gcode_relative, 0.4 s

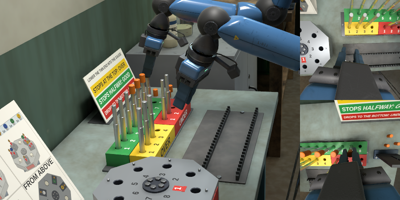R 582 -152 168, 31 1 -95, 5 -100 0, 17. L 417 175 203, 39 -12 -91, -30 -95 0, 28. Base. Camera 219 1328 681, 22 -90 -37, -98 -21 -8

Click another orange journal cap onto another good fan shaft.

T1 G91 G1 X0.7 Y0.4 Z13.8 A0.0 B0.0 C0.0 S0.0
M100 (base) 0.3 0.0 0.0
